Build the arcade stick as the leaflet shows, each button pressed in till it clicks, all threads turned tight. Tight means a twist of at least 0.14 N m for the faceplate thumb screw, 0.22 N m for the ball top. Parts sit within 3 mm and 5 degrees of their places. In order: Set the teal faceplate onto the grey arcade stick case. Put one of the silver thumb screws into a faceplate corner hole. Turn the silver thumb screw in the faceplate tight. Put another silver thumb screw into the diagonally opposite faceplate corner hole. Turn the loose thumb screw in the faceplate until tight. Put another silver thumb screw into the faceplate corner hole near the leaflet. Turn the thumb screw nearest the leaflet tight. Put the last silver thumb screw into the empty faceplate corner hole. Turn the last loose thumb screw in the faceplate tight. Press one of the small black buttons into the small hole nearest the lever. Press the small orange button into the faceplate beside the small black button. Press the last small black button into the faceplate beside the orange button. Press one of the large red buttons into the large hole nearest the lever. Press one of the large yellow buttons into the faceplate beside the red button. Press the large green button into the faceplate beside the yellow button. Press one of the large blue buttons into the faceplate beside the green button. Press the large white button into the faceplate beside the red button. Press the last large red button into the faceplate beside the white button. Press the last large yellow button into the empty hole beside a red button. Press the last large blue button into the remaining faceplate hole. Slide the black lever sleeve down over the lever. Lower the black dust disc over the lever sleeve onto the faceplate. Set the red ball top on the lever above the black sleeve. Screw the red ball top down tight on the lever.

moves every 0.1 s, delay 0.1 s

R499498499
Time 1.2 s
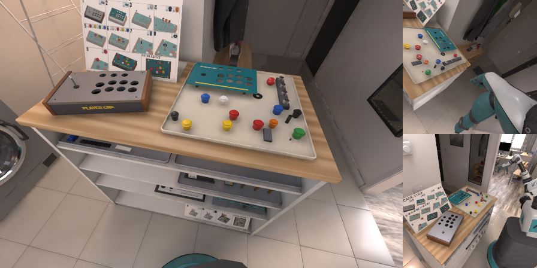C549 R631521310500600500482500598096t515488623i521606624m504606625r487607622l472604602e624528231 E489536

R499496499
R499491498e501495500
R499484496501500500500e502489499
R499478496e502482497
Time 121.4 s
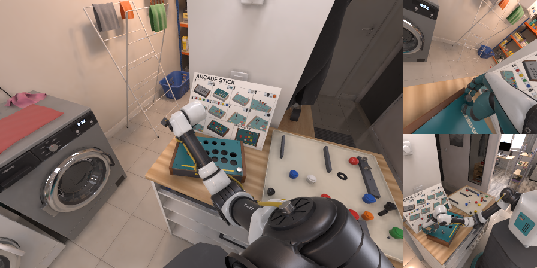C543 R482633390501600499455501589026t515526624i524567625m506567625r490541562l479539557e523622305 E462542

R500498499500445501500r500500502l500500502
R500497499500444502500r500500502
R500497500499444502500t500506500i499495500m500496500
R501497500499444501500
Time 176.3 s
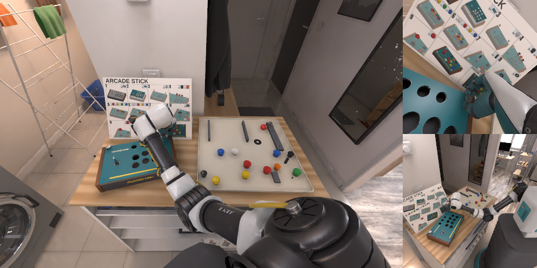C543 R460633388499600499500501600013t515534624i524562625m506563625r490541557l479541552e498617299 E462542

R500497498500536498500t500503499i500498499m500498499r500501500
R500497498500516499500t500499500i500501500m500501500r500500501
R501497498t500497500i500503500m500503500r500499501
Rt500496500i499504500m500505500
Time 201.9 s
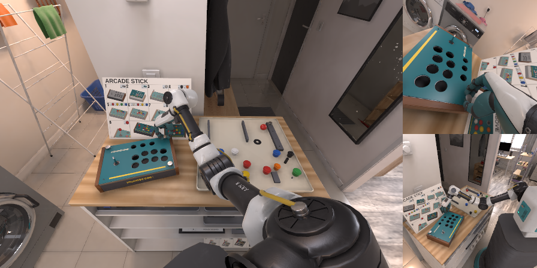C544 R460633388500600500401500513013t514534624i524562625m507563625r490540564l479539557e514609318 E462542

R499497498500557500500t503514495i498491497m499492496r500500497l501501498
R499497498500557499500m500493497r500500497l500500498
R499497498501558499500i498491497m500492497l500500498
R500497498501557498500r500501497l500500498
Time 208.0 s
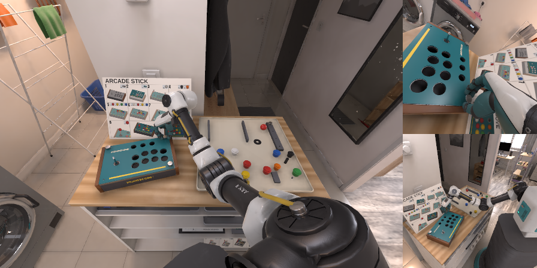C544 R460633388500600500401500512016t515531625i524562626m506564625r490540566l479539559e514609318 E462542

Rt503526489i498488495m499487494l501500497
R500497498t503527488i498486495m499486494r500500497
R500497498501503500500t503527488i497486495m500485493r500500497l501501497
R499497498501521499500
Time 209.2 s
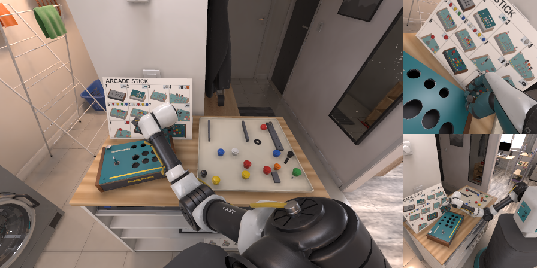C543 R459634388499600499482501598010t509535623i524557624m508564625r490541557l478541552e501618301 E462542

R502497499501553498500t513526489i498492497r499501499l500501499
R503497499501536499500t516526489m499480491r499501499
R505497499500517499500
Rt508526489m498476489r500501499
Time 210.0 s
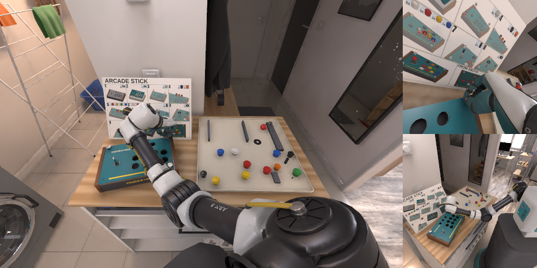C544 R460633388500600500541500591000t524550619i523556625m502557624r490543556l478542551e489611299 E462542

Rt494511495i497488495
Rt495508496i497489496m500491496r500500501
Rt493496501i499496498m500497498r500499504l500500502
Rt491484504i500504500m500504500r500498508l501497505
Rt490479505i500507500m500507501r500498506l501497507
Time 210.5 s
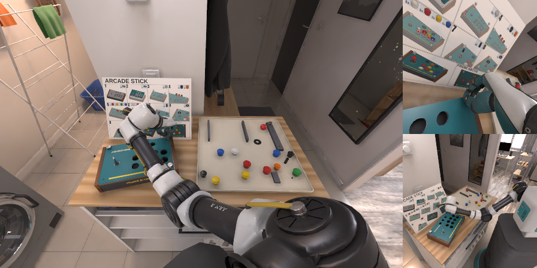C544 R460633388500600500542499591000t525550619i523558625m506558624r490542557l478542551e489611300 E462542

Rt490478505m500507501l501498506
Rt490478505m500505501r500500502
Rt493486502r500500502
Rt499498500m501500500r500500502l500500501
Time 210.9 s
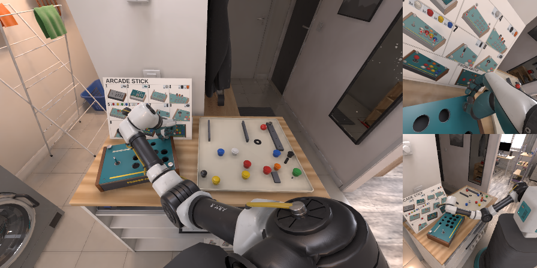C543 R460633388500600500541500591022t515529624i523565625m506566626r490540563l479539558e489611300 E462542

R499499499500498500500t502501499i500503500m500502499r500500502
R499498499500497500500
R500498498500485500500m500501500
R501499498500467500500
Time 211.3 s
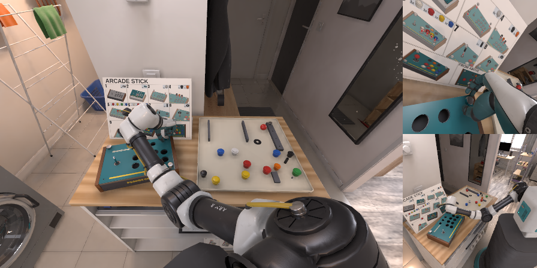C543 R460633388500600500539500592027t514525624i523567625m506568625r490540566l478539559e489611300 E462542

R501499498500453500500
R501498498500447501500
R501497499500445501500
R501498499500445501500
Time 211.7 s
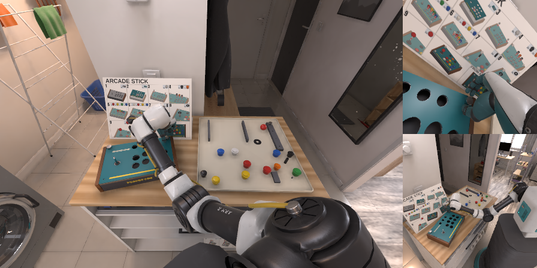C543 R460633388500600499486501599027t515525624i523568625m507568625r490540566l478539559e498617300 E462542

R501497499500445501500
R500498498500445501500
R500497499500445501500t500504500i500496500m500495500
R500498499499445501500i500501500
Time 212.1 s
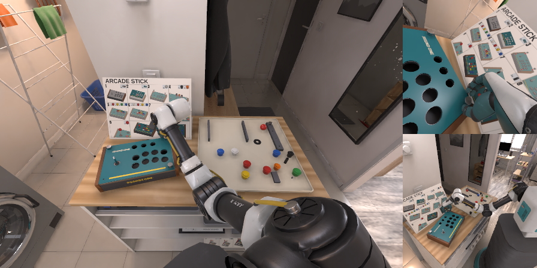C543 R460634388501600500423501564027t515525624i523568625m507568625r490540566l478539559e511617309 E462542

R501497499499456501500t500499500m500495500
R500497499500475501500t500502500i500499500m500499500
R500497499500492501500t501512497i500493499m499496498r500500499l500500499
Rt502523493i499487497m499491495r500500497l501500497
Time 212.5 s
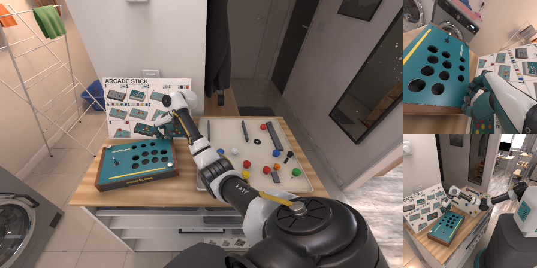C544 R460633388500600500401500511024t515526624i523568625m507562625r490540566l478539559e514609318 E462542

Rt502522493
Rt503526490i499490497m500491496r500500497l501501497
Rt503526490i498489496r500500497l501501497
R497497498t503527489i498487496m500491497
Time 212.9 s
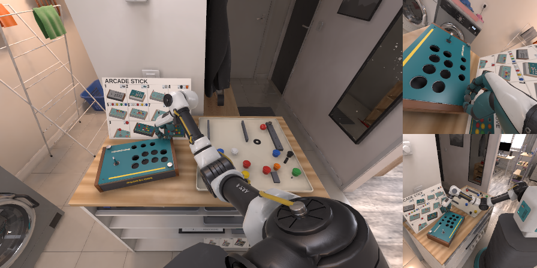C544 R461634388500600500401500510012t515532623i523561624m506557622r490540563l479539557e514609319 E462542

R497497498500512500500t503528489r500500497l500500498
R497498497500532500500r500501497l500500498
R497498497500548500500t504529488m499491496l500500498
R497498498500555500500t506529488r500501497l500501498
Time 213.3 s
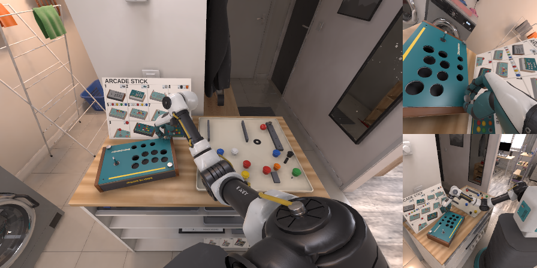C544 R460633388500600500404500527011t513532624i523560624m506557623r490540559l479540554e515612316 E462542

R496498498500557500500
R496498498500556500500t512528488m500490495r500501498l500501499
R495497498501557500500t515527489l500501499
R495497498501557499500
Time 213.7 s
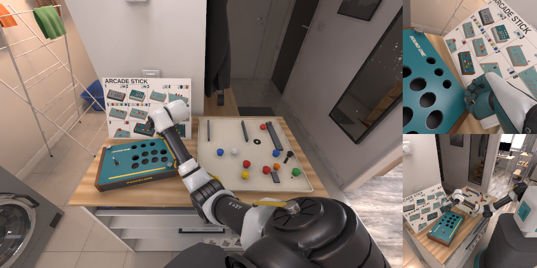C543 R460634388500600499447501585007t505535622i523558624m506556623r490541557l479541552e506619304 E462542

R493496497501556500500t512527490i498487496m499490496r499501499
R492496497501556500500
R493496498501545500500
R493496498501525499500i497487495m500489495
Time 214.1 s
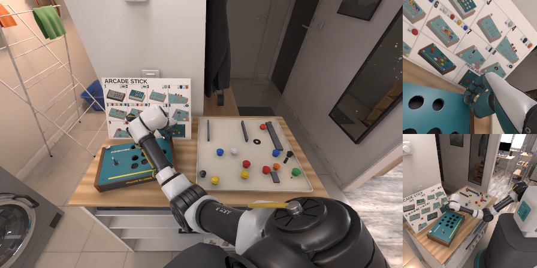C543 R460634388500600499520501598000t503543620i524557624m506554623r490543556l478542551e492615299 E462542

Rt515515495i498489496m500489496
R495496497500502500500t515512497i498491497m500491497
Rt514508499i499492498m499492497
Rt510505500i498494498m499493497
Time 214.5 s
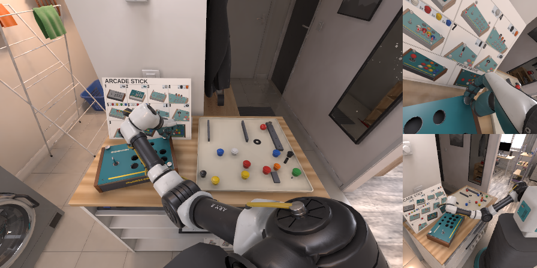C544 R460633388501600500541499591000t503547619i524556625m507555625r490543556l478542551e489611300 E462542

Rt511500501i499497498m499497498r500499502l500499501
Rt511491503i500503499m500504499r500498506l500499503
Rt510484504i500507500m500509500r501497507l501497506
Rt510483505i500508501m500509501r500499508l501498507
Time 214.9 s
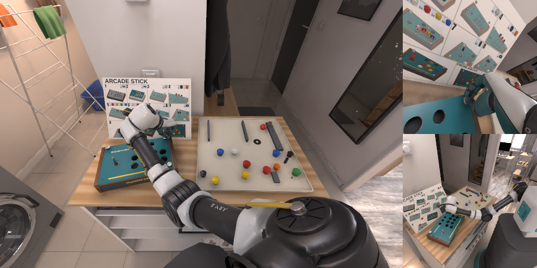C543 R460633388501600500541500591000t503544619i524559625m507557624r490541559l478541553e488611300 E462542

Rt513482505
Rt514489503i500502500
Rt506496501l500500501
Rt501499500i500503500m500503500
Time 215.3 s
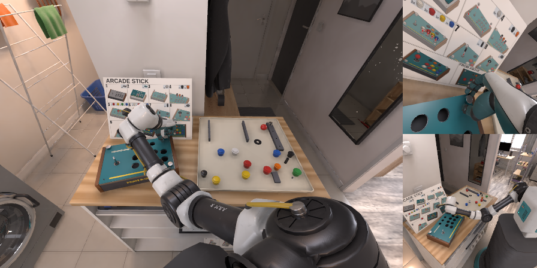C543 R460633388501600500541500591024t517525625i524565625m506565625r490540566l479539559e489611300 E462542

R502497498500498500500t498501499i500503500
R501497498500493500500
R501498498500476500500t498500500
R501499498500458501500t499500500
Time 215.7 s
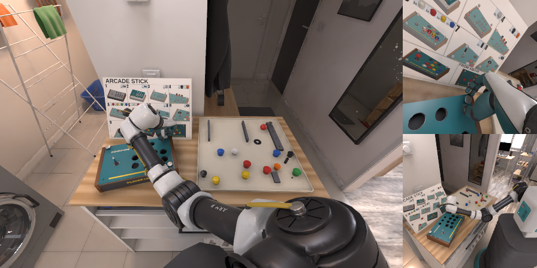C543 R460633388500600500535500594027t516526624i524568625m506568625r490540566l478539559e489612300 E462542

R501499499500447501500
R501498499500445501500
R501497499500444500500
R500497499500445500500t500505500i500496500m500495500
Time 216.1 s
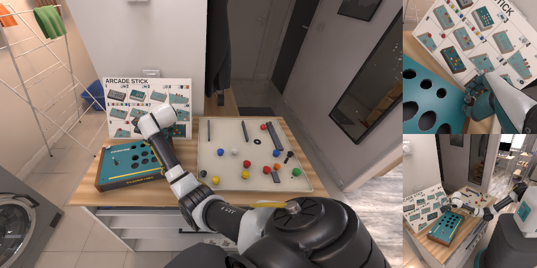C543 R460633388500600499467501594027t515526624i524568625m506568625r490540566l478539559e500618301 E462542

R500497499500445501500
R500498499500448501500i500496500m500495500
R500497499500465501500t500504500i500495500m500496500
R499497499499488501500t500502499i500499499m500498499
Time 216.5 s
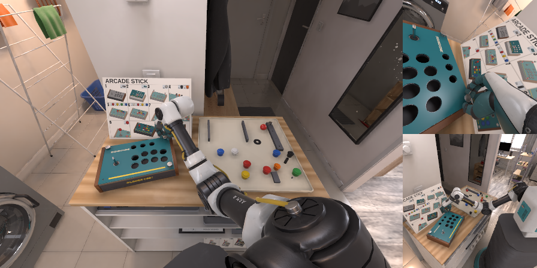C543 R460633388501600501413501550018t515530624i524564625m506563626r490540566l478539559e512616310 E462542

R499498497499518501500t501512496i499494498m500494497r500500498l501501499
R498498497500541500500t502522492i498490496m499490495r500500497l501500497
R496498496500554500500t502518494i498492498m499493497l501501497
R495497497501557500500t505519493i498491497m499492496r500500497
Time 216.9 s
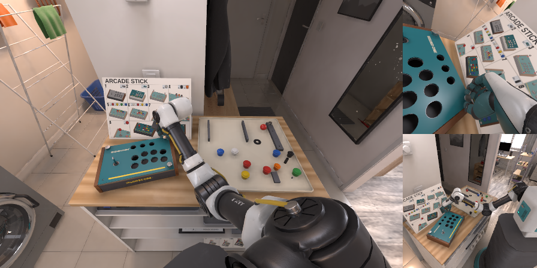C544 R460633388501600499431501572012t512533623i524561624m506560624r490540564l479539557e510617308 E462542

R495497498501558500500t508521492i498490497m500491496r500500497l501500498
R496497500501557499500t511524490i498490496m500489495l500500498
R495497500500557500500t514527489i498488496m500488494r500500497l500500498
R495497500501553500500t516526489m499488494l500500498
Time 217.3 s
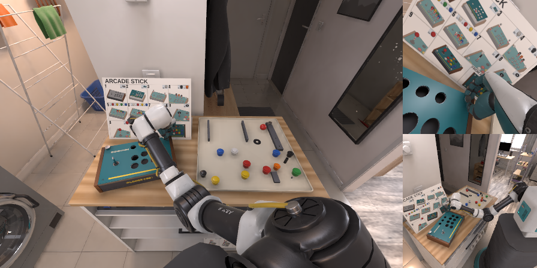C543 R460634388500600499500501600008t506536622i523559624m506558623r490540561l479540555e496617299 E462542

R495496500501536500500t518525490i498489496r500501497l500501498
R494496500501516499500t513526489i498487495m499488495l500501498
hold
Ri497485495r500501498l500501499
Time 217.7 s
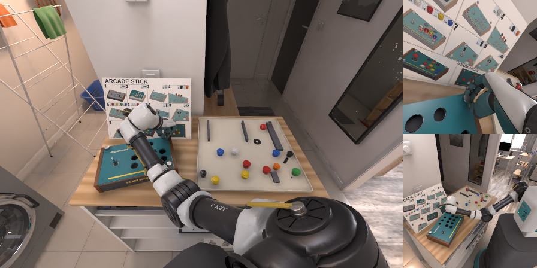C543 R459634388501600500540500591001t505541621i524560624m505553622r490541558l478541552e489611300 E462542

hold
Rt512520492i497487496m500493497r500501500
Rt511506498i499495498m501502500r500499502l501499502
R495496499500500501500t507490503i500505500m501512503r500499505l501498506
Rt509484504i500509500m501515503r500499508l501497506
Rt508483504i500509501m500516503l500499506
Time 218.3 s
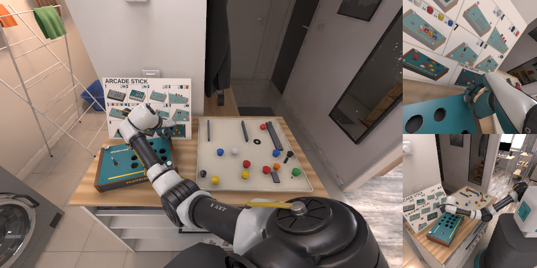C543 R459633388500600500541500591009t506536622i524563625m506559624r490541560l479540555e488611301 E462542

Rt510487502m500508501r500500504
Rt504496500i500501500m500502500r500500502
R502498498t501501500
hold
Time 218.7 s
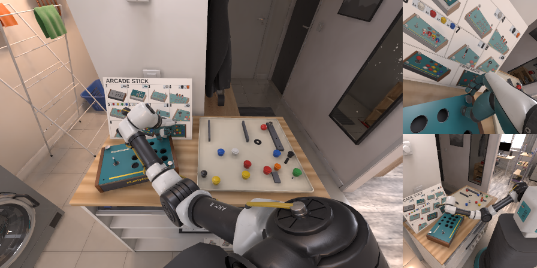C543 R459633389500600500541500591032t517522625i524569626m506570625r490540565l479539559e489610301 E462542

hold
R500490499500499500500t500499500i500502500m500501500
R501476499500497500500
R508466500501492500500
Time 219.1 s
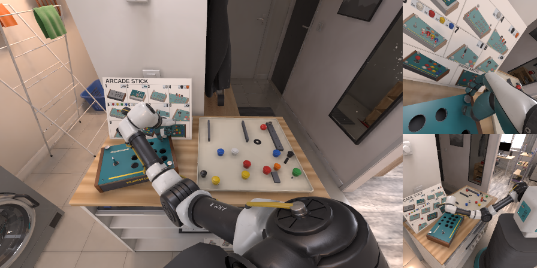C543 R459631388500600499540501592030t515524625i524569625m506570625r490540566l479539559e488610301 E462542

R520466500500486500500
R534473503500482500500
R545478506500480500500
R551484510500480500500
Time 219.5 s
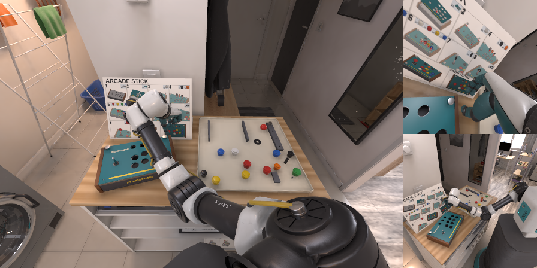C543 R468620390500600500522500598032t515523625i524571625m506570625r490540566l479539559e493611304 E462542

R553488513500481500500
R552492516500482500500
R552495518500483500500
R551497521500483500500
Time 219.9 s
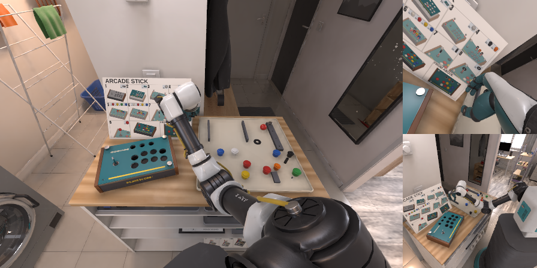C543 R489616395500600500496500600032t515523625i524571625m506570625r490540566l479539559e515615312 E462542

R550500523500483500500
R549502526500483500500
R547505528500484501500
R545507530500484501500
